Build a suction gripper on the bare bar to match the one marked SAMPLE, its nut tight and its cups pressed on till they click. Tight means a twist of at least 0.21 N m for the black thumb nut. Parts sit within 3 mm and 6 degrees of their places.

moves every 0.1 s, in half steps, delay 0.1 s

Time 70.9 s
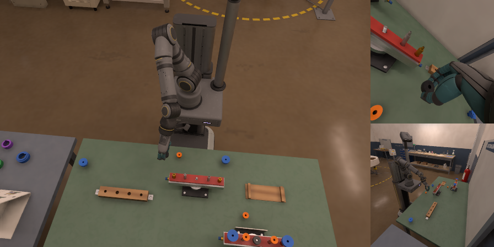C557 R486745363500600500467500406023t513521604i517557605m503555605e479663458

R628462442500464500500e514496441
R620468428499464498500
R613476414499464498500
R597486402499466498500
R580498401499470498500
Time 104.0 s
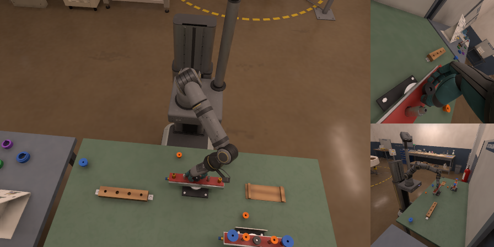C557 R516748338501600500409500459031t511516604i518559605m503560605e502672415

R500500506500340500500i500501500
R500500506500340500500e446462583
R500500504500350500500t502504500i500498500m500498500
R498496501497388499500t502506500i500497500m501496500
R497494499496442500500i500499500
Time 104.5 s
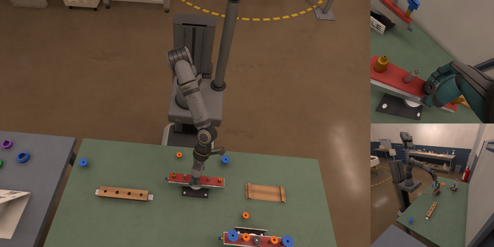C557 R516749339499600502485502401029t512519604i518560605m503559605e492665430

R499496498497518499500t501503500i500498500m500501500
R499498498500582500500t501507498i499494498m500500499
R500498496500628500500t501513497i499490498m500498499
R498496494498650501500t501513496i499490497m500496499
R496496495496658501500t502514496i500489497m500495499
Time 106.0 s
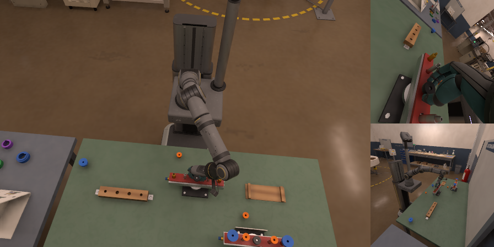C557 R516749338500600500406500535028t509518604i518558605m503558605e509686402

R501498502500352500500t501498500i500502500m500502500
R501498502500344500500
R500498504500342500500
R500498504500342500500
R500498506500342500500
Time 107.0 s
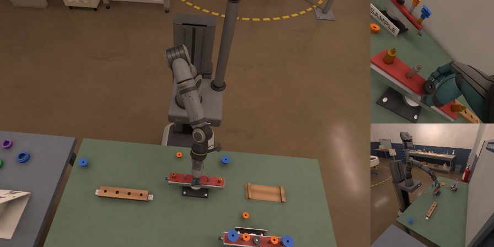C557 R516749339499600501493501400032t511517604i518561605m503561605e492665431

Rt501500500
hold
Rt501500500
Rt501503500i500498500m500498500
Rt501502500i500499500m500499500
R500498500500508500500t501507499i500496499m500498500
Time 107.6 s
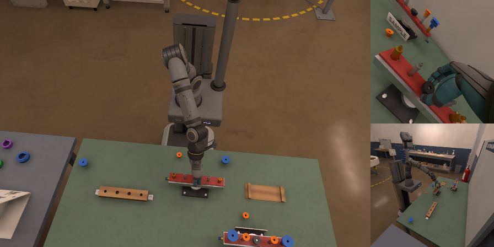C557 R516748339500600500497500400029t513518604i517560605m503560605e491665431

R500500500502546499500t500504500i500496500m500496500
R499500498502592499500t500504500i500497500m500499500
R499498496500630500500t501508498i500495499m500498499
R496498495498650501500t502514496i500491497m500497498
R495496498497658503500m500496499
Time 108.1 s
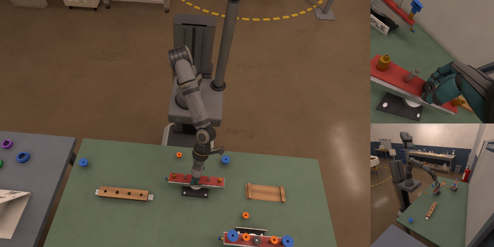C557 R516749339501600502446502416024t512521604i518558605m503558604e498666426

R495496498497660503500t502515496i499490498m500495499
R495498498500660504500i499491498
R496498500500660504500t503516496i499492498m500497499
R496498500501660504500
R496498501501652504500t503512497i500495498m500498499
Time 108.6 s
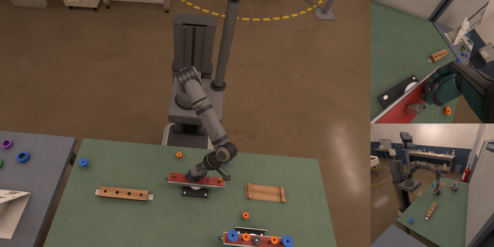C557 R516749338501600500400501504023t511521604i518556605m503557605e507680407

R496498501501612502500t501504500i500498500m500499500
R497498503501560502500t500499500i500500501m501500500
R496498501501484502500t501498500i500501500m500501500
R498498501500420500500t501498500i500501500m500501500
R500498500500374500500t501498500i500502500m500502500
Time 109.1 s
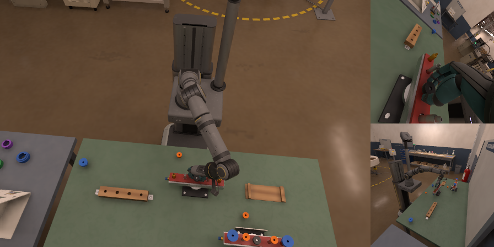C557 R516749338500600499404500528027t511518604i518558605m503559605e509686402

R501498502500352500500i500502500
R501498504500344500500t500498500
R500498504501342502500
R500500504501340502500t500499500m500502500
R502500506500340500500m500501500
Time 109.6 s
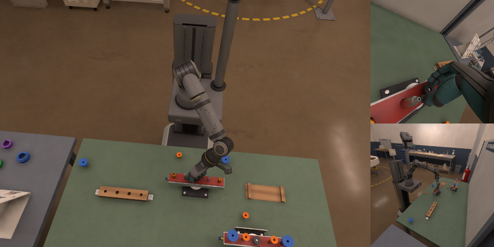C557 R516749338500600500426500433031t511516604i518560605m503560605e501669419

R502500506502340499500t500501500
R500500504500348500500t501504500i500498500m500498500
R498496501497388499500t501503500i500499500m501500500
R497496499496442500500t502508499i500496499m500498500
R499496496497518499500t502512497i499492498m500497499
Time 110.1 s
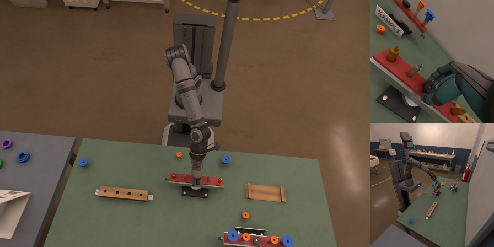C557 R516749339499600501494500400026t512521604i518559605m503560605e493664431

R499498496499582498500t502515496i499490498m500496499
R499498496499626498500
R498496494498650501500t502514496i500489497m500495499
R496496495496658501500
R496496495497662503500m500496499
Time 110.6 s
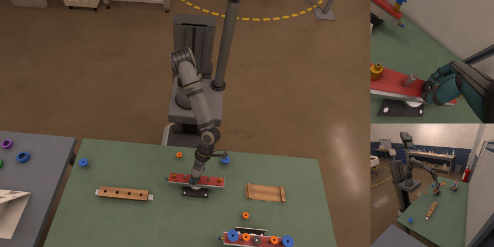C557 R516749339502600501423502436023t511521604i518557605m503557605e501667423

R497496497499662503500t503516496i499491498
R495498498500662504500
R496498500501660504500
R496498501501652504500t504513497i500494498m500498499
R495498504501614502500t502504499i500498499m500498499
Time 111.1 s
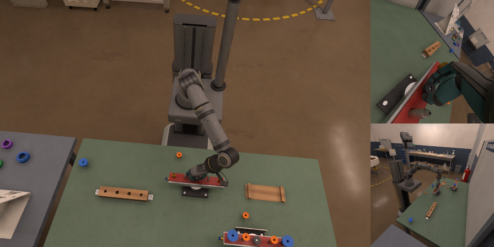C557 R516749338501600500403501523024t510521604i518556605m503558605e509683404

R497498503501560502500t500499500i500501500m500499500
R496498501501484502500t500498500i500501500m500500499
R498498501501420502500t500498500i500502500m500501500
R500498500500376500500t500498500i500502500m500502500
R501498502500354500500m500502500
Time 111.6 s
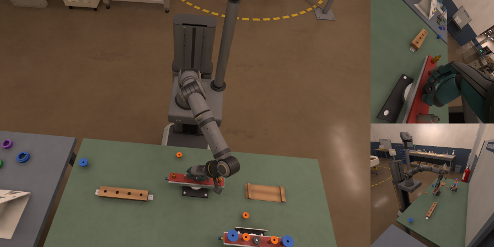C557 R516749338500600500400500509029t510518604i518559605m503559605e509682405

R501498504500344500500t500499500
R499498503500342500500
R499500503500340500500
R501500504500340500500m500501500
R500500506500340500500
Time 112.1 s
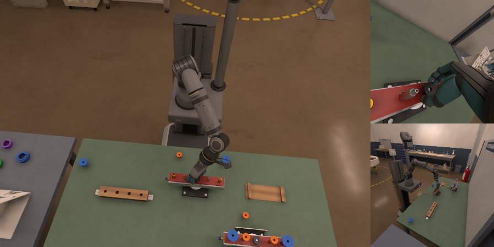C557 R516749339500600501441501419031t510516604i518559605m503561605e500667423

R500500504500348500500t501500500i500501500
R499496503497388499500
R497494499496434500500t502500500i500501500
hold
hold
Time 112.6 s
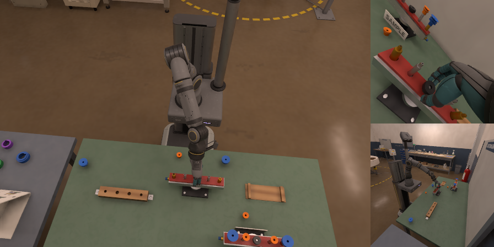C557 R516749339499600500496500400032t512517604i518561605m503561605e493664431

hold
hold
Rt501503500i500498500m500498500
Rt501505500i500496500m500496500
hold
R499500498500508500500t500501500i500500501m500501500
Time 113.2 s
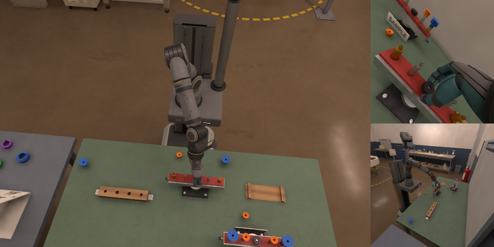C557 R516749339500600500497500400027t513519604i518559605m503558605e492664431

R499500498502546499500t500504499i500498499m500501500
R499500498502592499500i500498499
R499498496500630500500t501506499i500496499m500498500
R499496496496650501500i500496499
R496496495497658503500
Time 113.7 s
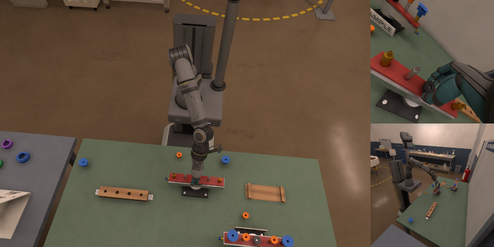C557 R516749339501600502446502416025t511521604i518558605m503558605e500665426

R497498497497660503500
R497498499500660504500t503507499
R497500499500660504500i499498500
R496500501501660504500
R494500502501652504500t503505499i500499500
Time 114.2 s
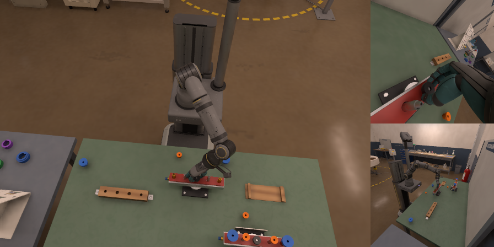C557 R516748338501600499400501493024t512521604i518557605m504558605e508679407

R496502506503612501500t500501500
R498502505503558501500t498498500i501501500m500499500
R499500503500482500500t499498500i500502500m500500499
R498500501500418500500t499497500i500503500m500502500
R500498500500374500500t500498500
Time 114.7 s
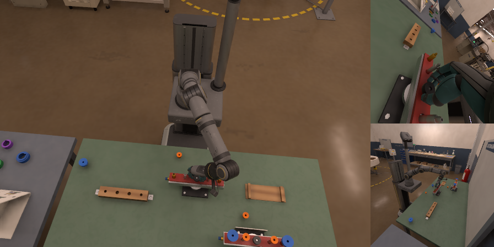C557 R516749339500600500409500541027t511518604i518558605m503558605e510686402

R501498502500352500500i500501500
R501498504500344500500m500501500
R498498501500342500500
R496500501500340500500m501503500
R501500504500340500500
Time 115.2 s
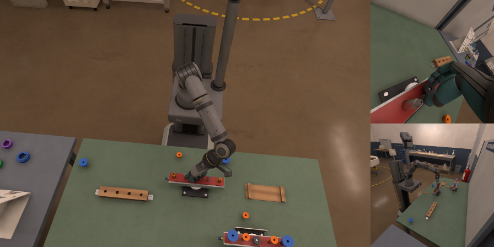C557 R516749338500600500419500441031t511516604i518560605m503560605e502669419

R502500506500342500500
R500500506500350500500
R499496503497388499500t501500500i500501500
R497494497496432500500
hold
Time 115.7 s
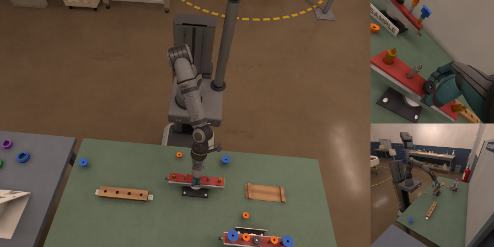C557 R516749340499600501490501401032t511516604i518561605m504561605e494664431

hold
hold
Ri500501500
Rt501501500
Rt501503500i500499500m500498500
R498500501t501505500i500497500m500496500
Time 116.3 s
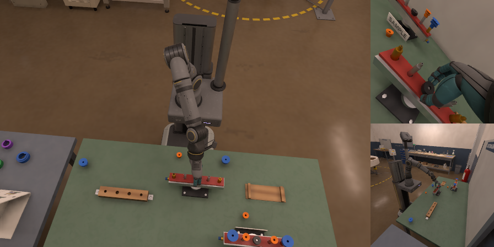C557 R516749339500600500498500400032t512517604i518561605m504561605e493664431

Rt500505500m500496500
R500500500500502500500t500505500i500497500m500496500
R500500500500504500500t500499500i500497500m500496500
R500500500502516499500t500501500i500501500m500501500
R500500500502530499500t501511497i499496499m500498499
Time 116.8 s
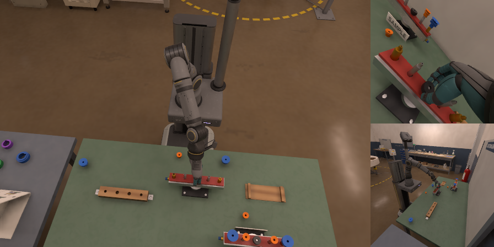C557 R516749339500600500495500400026t512519605i518558605m503557605e493664431

R500500500500542500500t502522494i499490498m500495498
R499498498500548500500t503528490i499484495m500491497
R499498498498550501500t504526491m500490497
R499498496498552501500i499483495m500489497
R499498498498552501500t505526490i499484495
